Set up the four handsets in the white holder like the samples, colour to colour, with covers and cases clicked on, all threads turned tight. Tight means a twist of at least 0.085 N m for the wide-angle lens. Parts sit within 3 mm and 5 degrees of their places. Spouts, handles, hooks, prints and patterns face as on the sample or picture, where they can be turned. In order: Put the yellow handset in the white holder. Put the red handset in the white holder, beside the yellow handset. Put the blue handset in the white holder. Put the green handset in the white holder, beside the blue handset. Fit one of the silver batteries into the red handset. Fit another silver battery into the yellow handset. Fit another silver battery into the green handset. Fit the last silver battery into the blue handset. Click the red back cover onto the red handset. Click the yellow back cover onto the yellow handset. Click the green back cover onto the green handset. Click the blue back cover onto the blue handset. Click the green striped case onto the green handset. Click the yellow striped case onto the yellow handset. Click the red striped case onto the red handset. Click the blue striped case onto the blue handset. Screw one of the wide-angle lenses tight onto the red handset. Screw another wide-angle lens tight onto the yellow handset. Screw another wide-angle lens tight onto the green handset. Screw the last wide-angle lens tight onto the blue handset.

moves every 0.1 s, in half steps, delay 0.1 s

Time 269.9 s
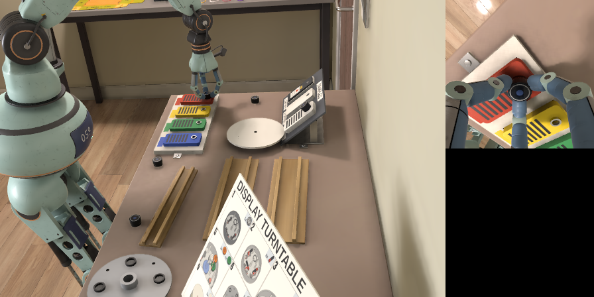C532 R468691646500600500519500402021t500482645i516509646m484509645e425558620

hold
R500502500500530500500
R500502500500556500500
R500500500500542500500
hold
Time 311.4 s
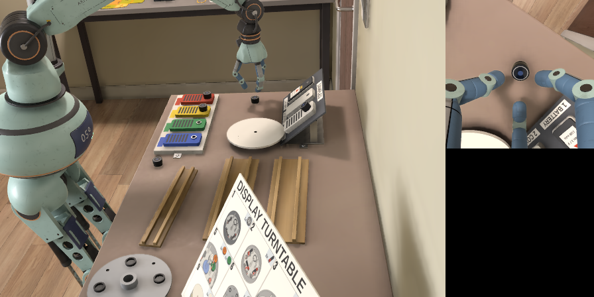C532 R507686643500600500600500491041t500472646i524514646m475514646e439577616

R502512500500472500500
R502514500500468500500
R500516500500466500500
R500516500500466498500
R500514500500468498500
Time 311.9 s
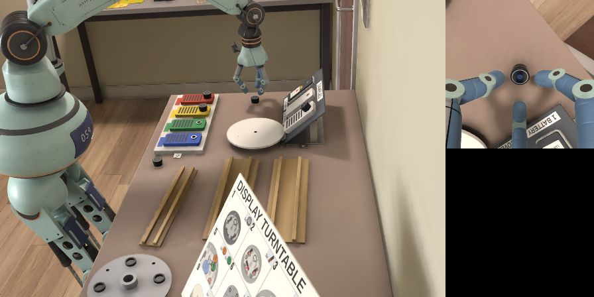C532 R507689643499600500598500517041t500472646i524514646m475514646e439580617

R500516502500472500500
R500520500500478500500
R500524500500488500500
R500526500500496500500
R500518500
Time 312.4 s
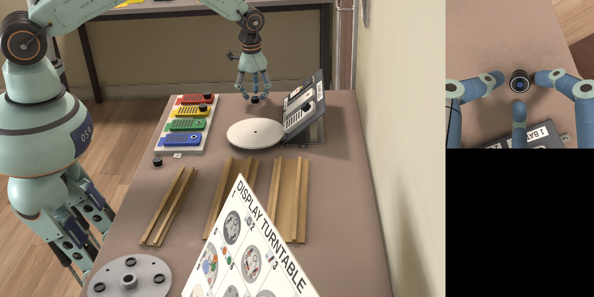C532 R507695644500600500592500539041t500472646i524514646m475514646e441583617

hold
hold
Rt500505500i496497500m505497500
Rt500511500i490494500m510494500
Rt500511500m510494500
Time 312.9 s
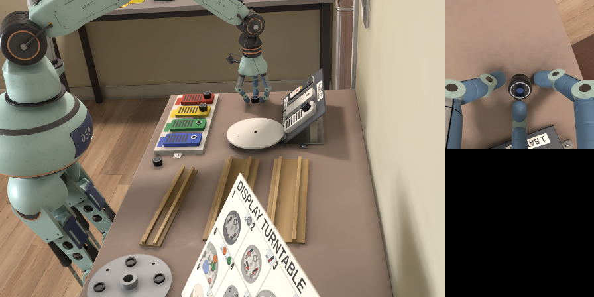C532 R507697644500600500592500539036t500475646i523513646m477513647e441585617

Rt500503500i498499500m502499500
Rt500503498i495497497m505497497
Rt500506497i492495496m509495496
Rm508496496
Rt500505498
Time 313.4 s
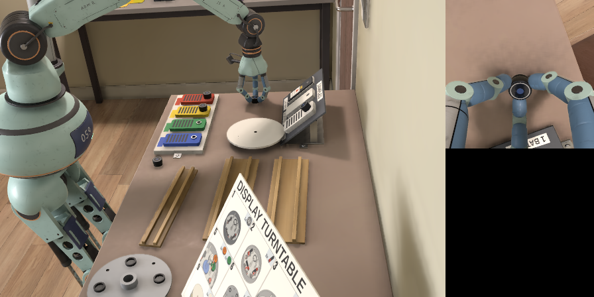C532 R507697644500600500592500539023t500481646i517510646m483509646e441585617

hold
hold
R500480500
R498462498500496500500
R488452490500478500500
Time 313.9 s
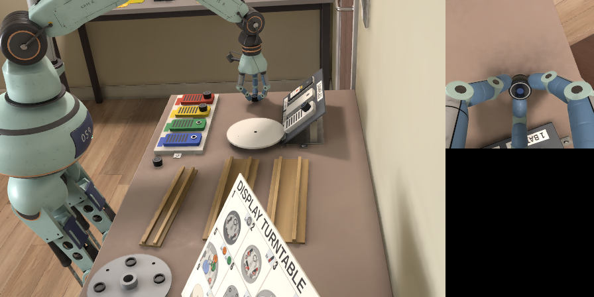C532 R507694644500600500592500540023t500481646i518509646m483509646e441583617

R475452479500460500500
R467454471500446500500
R461462465500436500500
R459466462498432500500
R459468462498432502500
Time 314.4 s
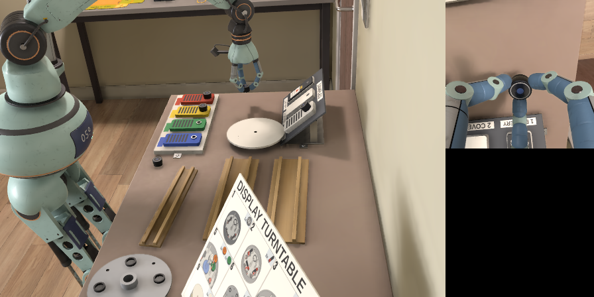C532 R499682636501600500564499577023t500481646i518509646m483509646e435568613

R457476462500432502500
R453486460500430502500
R454494458500432500500
R454498456500432500500
R454500458498432500500
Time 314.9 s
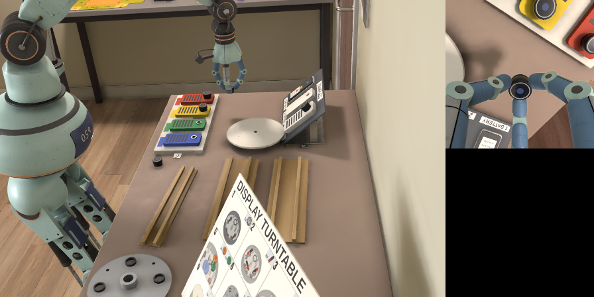C532 R487678625500600501504499600023t500481646i518509646m483509646e428555607

R454500458498432500500m506496498
R454500458500432500500
R452502458500432502500
R452510456498432502500
R455516460500432500500
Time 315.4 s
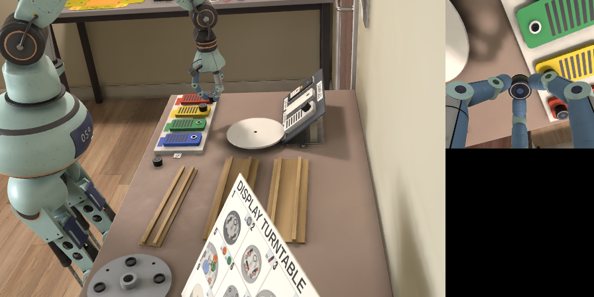C532 R474678613500600500443500582023t500481646i517510646m483509647e422548601

R459522462500432500500
R461524465498438500500
R469520473498450500500
R479514481500464500500
R488508490500482502500
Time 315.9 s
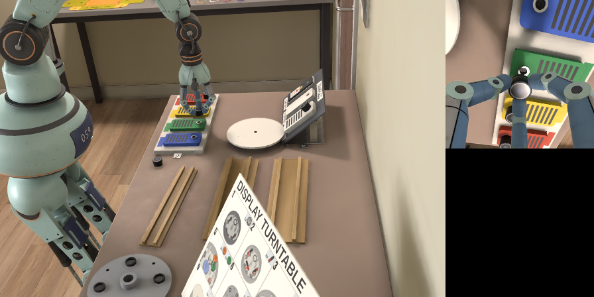C532 R464684604500600500408500539023t500481646i517510646m483509647e421546597

hold
R500500500500500500500
hold
hold
R502514502
R502528502
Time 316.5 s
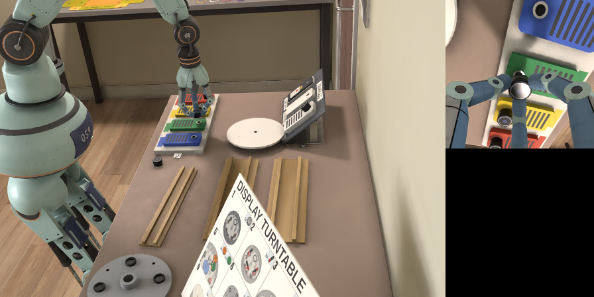C532 R463685603500600500406500535023t500481646i517510646m483509647e421546596

R502528502
R502520500
R500510500
hold
hold
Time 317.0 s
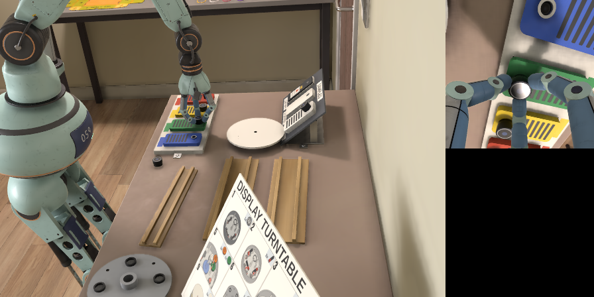C532 R463690604500600500406500535023t500481646i517510646m483509647e425550596

hold
R500500500500524500500t500509496i489494494m511494494
R500500500500550500500t500512495i485492492m515492492
R500500500500574500500
R500500500500592500500t500511495m514491492
R500500500500600500500
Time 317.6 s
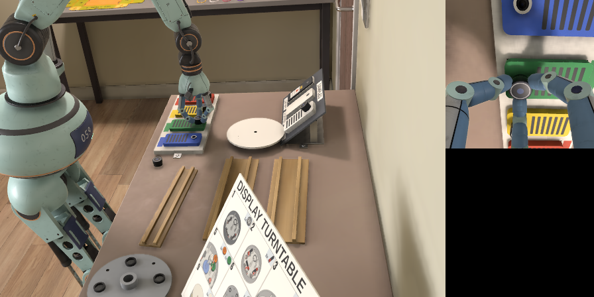C532 R463690604500600500424500565022t500482646i517509646m484509646e425550596

R500500500500602500500
R500500500500604500500
R500500500500604500500
R500500500500602500500
R500500500500602500500
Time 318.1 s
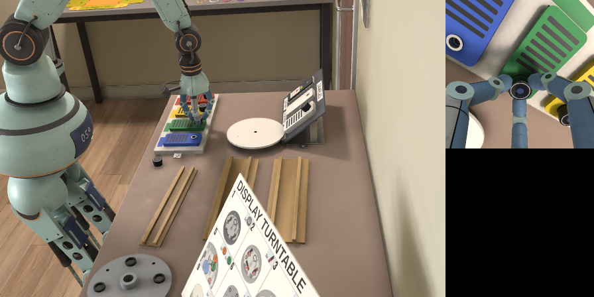C532 R463690603500600500511500599022t500482646i517509646m484509646e425550596

R500500500500602500500
R500500502500602500500
R500500502500604500500
R500500500500602500500
R500500500502602500500
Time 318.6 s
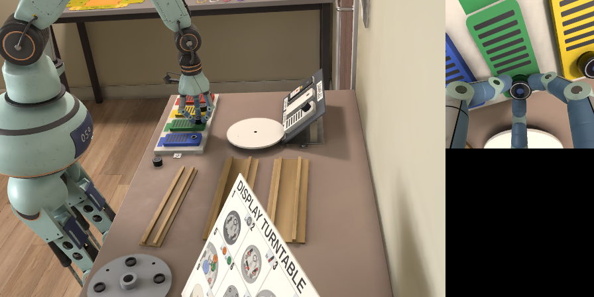C532 R463690604500600500589500547022t500482646i517510646m484509646e425550597

R500500500502602500500
R500500500500602500500
R500500500500604500500
R500500500500604500500
R500500500500602500500
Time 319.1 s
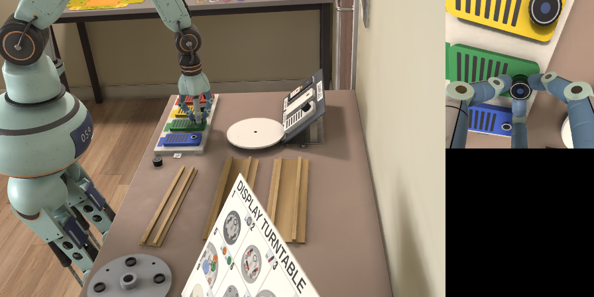C532 R463690604500600500588500453022t500482646i517510646m484509646e425550596

R500500500500602500500
R500500500500602500500
R500500500500604500500
R500500500500604500500
R500500500500604500500
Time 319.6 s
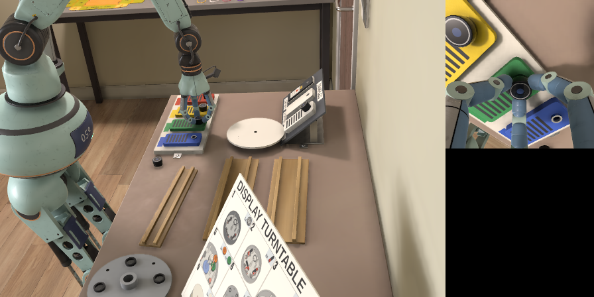C532 R463690604500600500510500401022t500482646i517510646m484509646e425550596

R500500500500604500500
R500500500500604500500
R500500500500600500500
R500500500500584500500i486491492m515493492
R500500500500560500500
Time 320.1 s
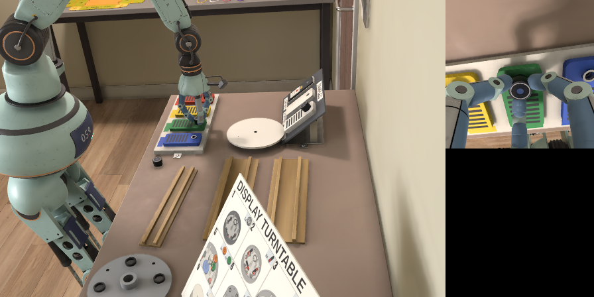C532 R463690604500600500429500429022t500482646i517510646m484509646e425550596

R500500500500532500500
hold
hold
Rt500508496i488494494m510493494
R500500500500494502500t500503499i496498499m504498499
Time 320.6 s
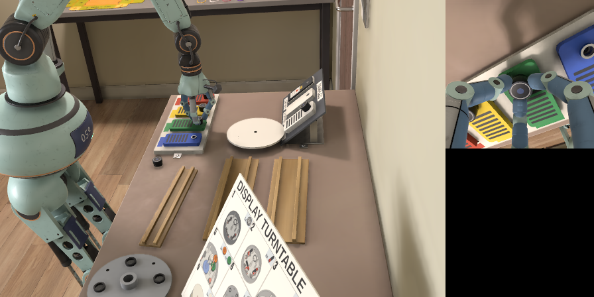C532 R463690604500600500408501460022t500482646i517509646m484510646e425550596

R500500500500484502500t500499500i501500500m499501500
R500500500500468500500t500497500i503501500m498502500
R500500500500440498500t500496500i504502500m497502500
R500500500500416500500
R500500500500406500500t500498500i501501500m497502500
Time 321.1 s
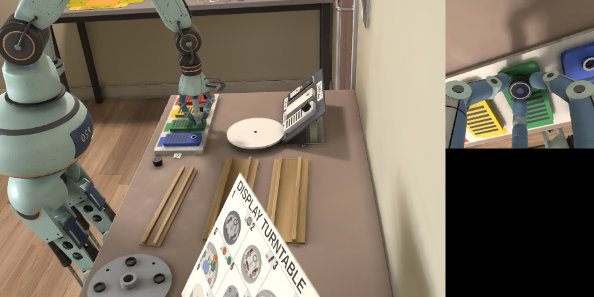C532 R463690604500600500422500437028t500478646i520511646m482511646e425550596

R500500500500404500500t500498500
R500500500500404500500i500501500m498501500
R500500500500402500500
R500500500500402500500t500499500i501501500
R500500500500404500500
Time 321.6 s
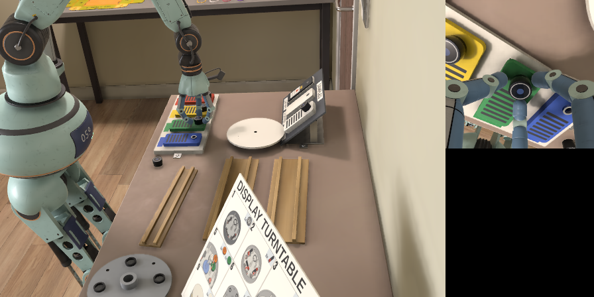C532 R463690604500600500503500400034t500475646i521512646m478513646e425550597

R500500500500404500500
R500500500500402500500
R500500500500402500500
R500500500500402500500
R500500500500404500500
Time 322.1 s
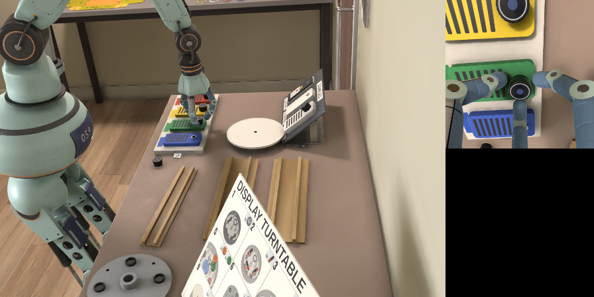C532 R463690604500600500582500442035t500475646i522513646m478513646e425550597

R500500500500404500500
R500500500500402502500
R500500500500404502500t500505500i495498500m505497500
R500500500500420500500t500511500i490494500m510494500
R500500500500440500500t500504500i497498500m503498500
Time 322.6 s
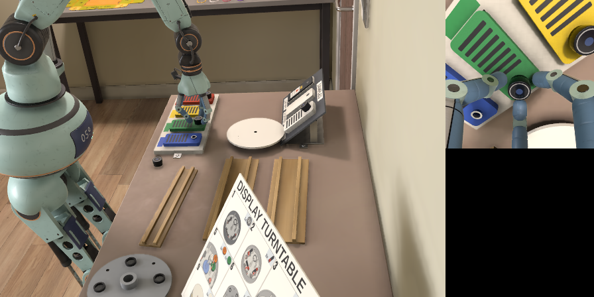C532 R463690604500600500595500530033t500476646i521512646m479512646e425550597

R500500500500464500500t500503498i495497497m506497497
R500500500500484500500t500507496i490494494m512493493
R500500500500498500500t500512494i485491492m516491491
R500500500500510500500t500511495i486492493m514492492
R500500500500532500500
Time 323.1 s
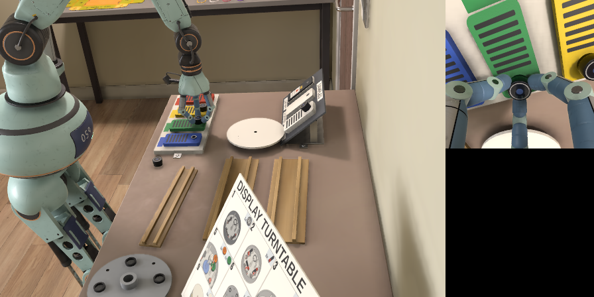C532 R463690604500600500582500557022t500481646i517509646m484509646e425550597

R500500500500556500500
R500500500500580500500t500508496i489494494m511493494
R500500500500598500500t500507497i490495495m510494495
R500500500500608500500t500509496i489494494m511493494
R500500500500608500500t500510495i487494493m513493493
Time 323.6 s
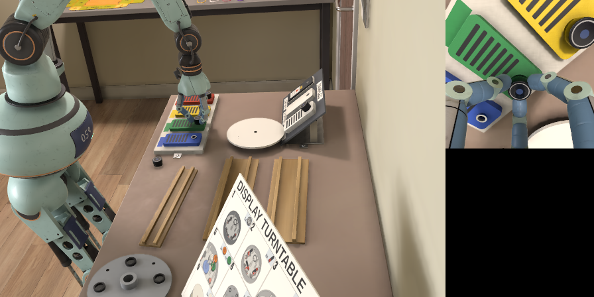C532 R463691604500600500600500500022t500480645i517509645m484509646e425550597

R500500500500608500500t500511495i486493493m514492493
R500500500500608500500
R500500500500606500500i487493493
R500500500500608500500
R500500500500608500500
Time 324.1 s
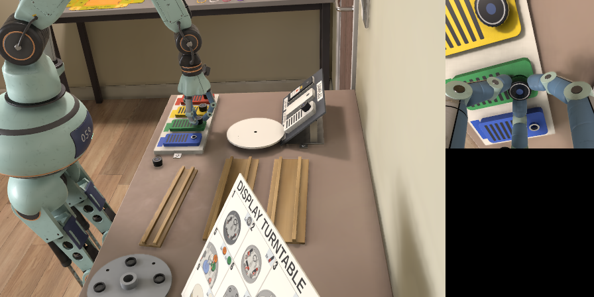C532 R463691604500600500552500415022t500481645i516509645m484509646e425550596

R500500500500608500500
R500500500500608500500
R500498500498608500500
R500498500498608500500
R500500500500604500500
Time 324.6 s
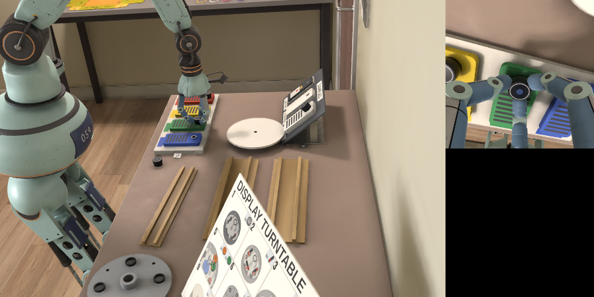C532 R463691603500600500454500411022t500481645i516509645m484509646e425550596

R500500500500586500500
R500500500500564500500
R500500502500532500500
R500500500500510500500t500508497i489494495m511492494
Rt500506497i492496496m509494495
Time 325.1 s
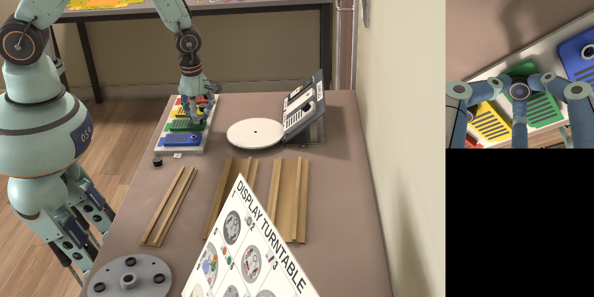C532 R463691604500600500408500461022t500481645i516509645m484509646e425550596

hold
Rt500505498i494497497m507496497
R500498500500498500500t500502499i498499499m502498499
R500498500500494500500t500499500i501500500m499500500
R500500500500484500500t500497500i502501500m497501500
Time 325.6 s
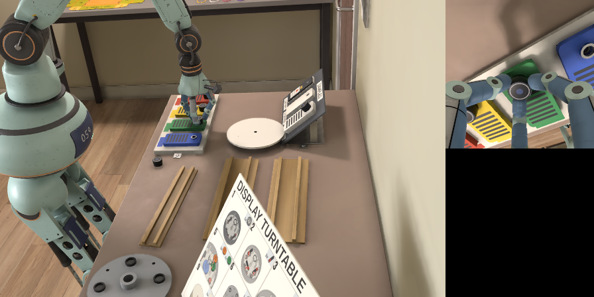C532 R463691604500600500408500460024t500480645i517510646m483509646e425550596

R500500500500468500500t500497500i502501500m498502500
R500500500500440500500
R500500500500416500500i502501500m498502500
R500500500500404500500t500499500m498501500
R500500500500402500500t500498501i502502501m498501500
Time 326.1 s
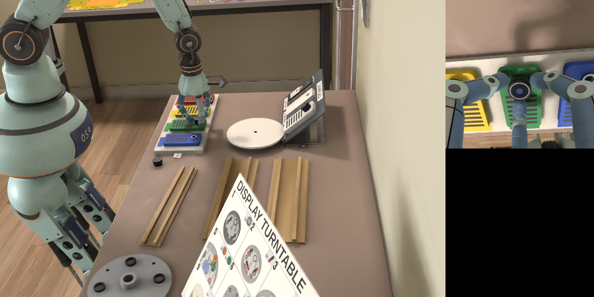C532 R463691604500600500441500419031t500477646i520511646m480512646e425550596

R500500500500402500500
R500500500500404500500
R500500500500404500500
R500500500500402500500i501500500
R500500500500400500500
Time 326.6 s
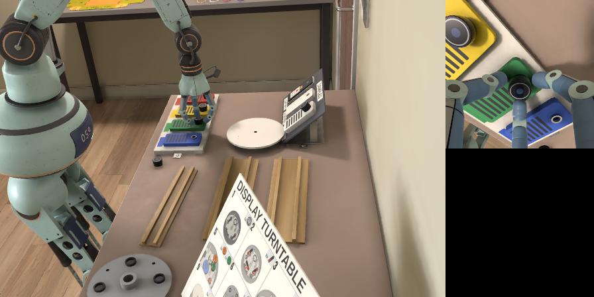C532 R463691604500600500529500404034t500475646i521513647m478512646e425550597

R500500500500402500500
R500500500500402500500
R500500500500402500500
R500500500500402502500
R500500500500402502500
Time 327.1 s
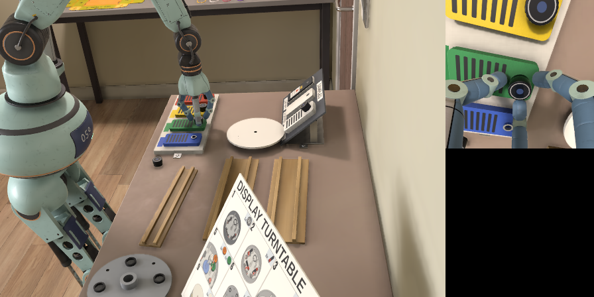C532 R463691604500600500594500467035t500475646i522513647m478512646e425550597

R500500500500402500500
R500500500500406500500t500506500i495497500m504498500
R500500500500422500500t500503500i498499500m501499500
R500500500500438500500t500505498i493496497m507496497
R500500500500462500500t500505500i496498500m504498500
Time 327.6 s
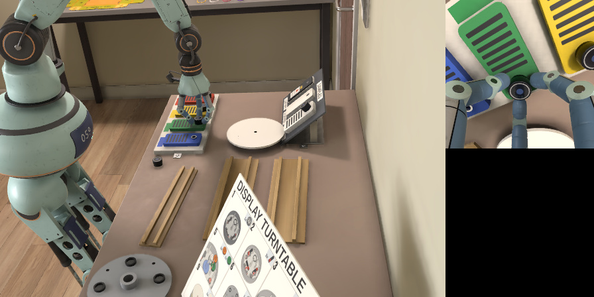C532 R463691604500600500588500548028t500478646i519511646m480511646e425550597

R500500500500484500500t500504501m502499501
R500500500500498500500t500501499i497498499m502499499
R500500500500510500500t500506496i491494495m509495495
R500502500500532500500t500511494i485491491m515492492
R500500500500556500500i486492492m514492493
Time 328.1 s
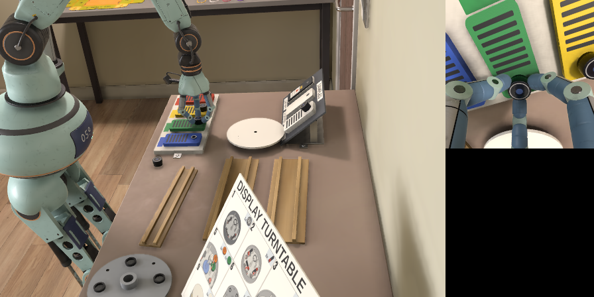C532 R463691604500600500585500553023t500481646i517509646m483510645e425550597

R500500500500582500500m513493493
R500500500500598500500i487493493
R500500500500606500500
R500500500500608500500
R500500500500608500500
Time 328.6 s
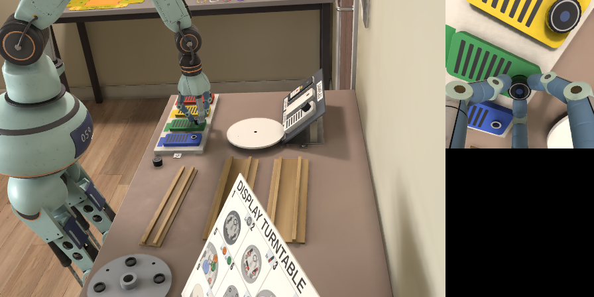C532 R463691604500600500598500481022t500481646i516509645m484510645e425550597

R500500500500608500500
R500500500500610500500
R500500500500608500500
R500500500500608500500
R500500500500608500500m512492493
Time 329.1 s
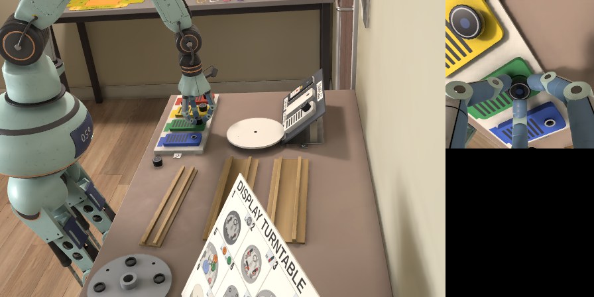C532 R463691604500600500524500403022t500481646i516509645m484510645e426550596

R500500500500608500500
R500500500500606500500
R500500500498608500500
R500500500498604500500
R500500502500586500500
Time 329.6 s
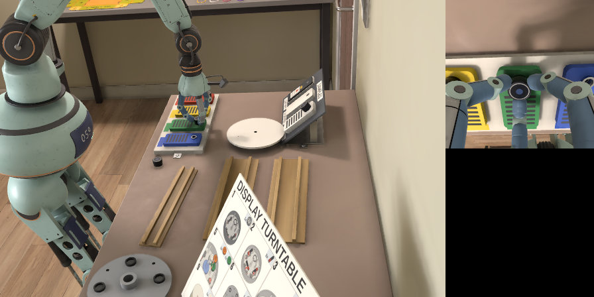C532 R463691603500600500430500428022t500481646i516509645m484509645e426550596

R500500500500562500500
R500500500500534500500
hold
hold
R500500500500498500500t500508497i490495495m509494496
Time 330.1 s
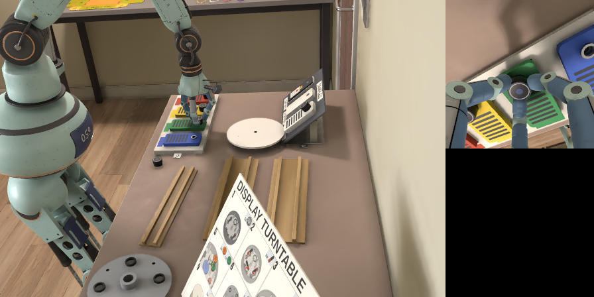C532 R463691604500600500408500461022t500481646i516509645m484509645e425550596

R500498500500494500500t500503499i496498499m503498499
R500498500500484500500t500499500i501500500m499501500
R500500500500468500500t500497500i503501500m498502500
R500500500500438500500t500497500m498501500
R500500500500412500500i502501500
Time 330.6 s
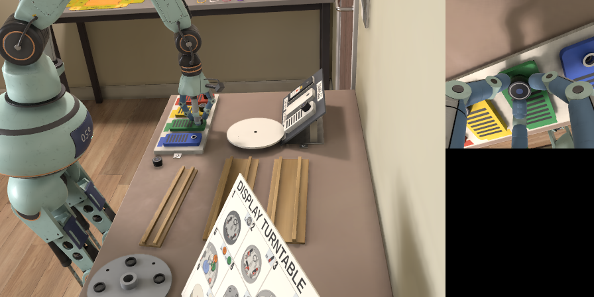C532 R463691604500600500418500443027t500478646i518510646m481511646e425550596

R500500500500402500500t500498500i502501500m499501500
R500500500500400500500t500498500i502502500m498501500
R500500500500398500500m498501501
R500500500500396500500i502501501m498501501
R500500500500398500500t500499501
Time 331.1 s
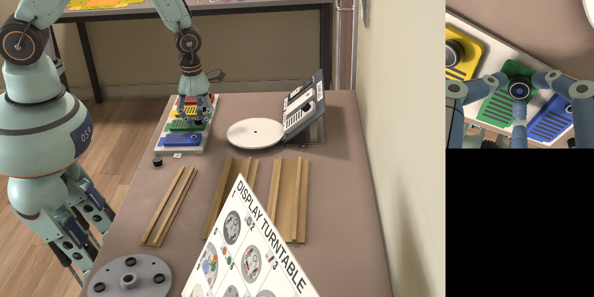C532 R463691604500600500498500400033t500475646i521512646m479512646e425550596

R500500500500398500500
R500500500500398500500
R500500500500398500500
R500500500500398500500
R500500500500398500500
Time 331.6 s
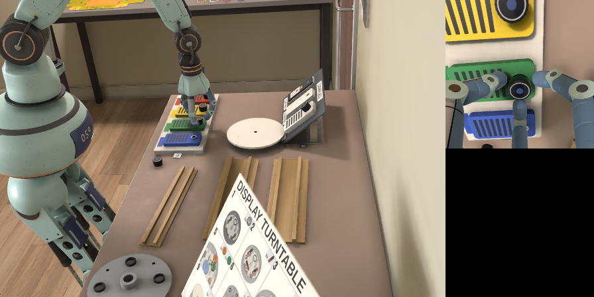C532 R463691604500600500581500442035t500474647i522512647m478512647e425550597

R500500500500398500500
R500500500500398502500
R500500500500398502500
R500500500500398500500
R500500500500398500500
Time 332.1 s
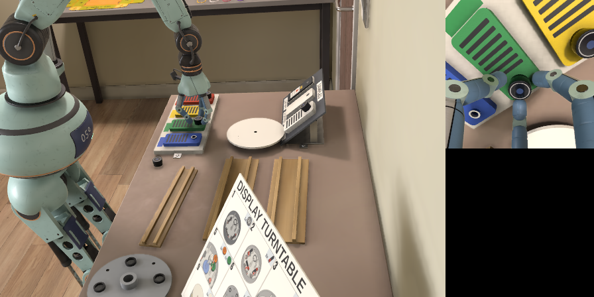C532 R463691604500600500597500525035t500474647i522512647m478512647e425550597

R500500500500398500500
R500500500500398500500
R500500500500398500500
R500500500500396500500
R500500500500396500500
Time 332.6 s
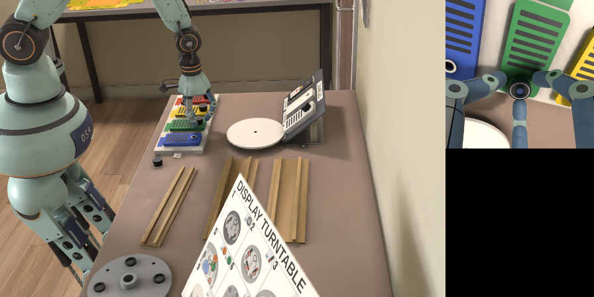C532 R463691604500600500535500594035t500474647i522512647m478512647e425550597

R500500500500398500500
R500500500500398500500
R500500500500396500500
R500500500500398500500
R500500500500398500500
